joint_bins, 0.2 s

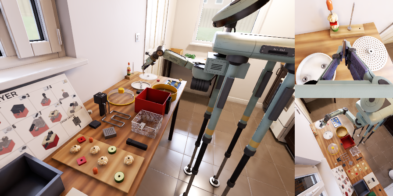R joints 90 85 -71 108 70 -73 -150, 757 -327 138, 65 -15 -74, -22 -98 1, 4. Torso joints 621. Base. Camera 248 925 546, 29 -83 -48, -93 -37 7

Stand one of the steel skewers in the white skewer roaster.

128 128 128 129 128 128 129 0 128 128 128 128
